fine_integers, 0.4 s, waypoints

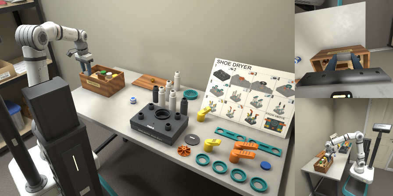R 319 -362 154, 0 0 -100, 98 18 0, 44. Base. Camera -858 155 752, 64 -54 -55, -67 -74 -4
31891,-36153,15441,20085,24135,73,4375,0,0,0

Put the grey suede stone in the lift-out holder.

30817,-41078,14791,19402,24598,-2,3245,-4,-1,-4
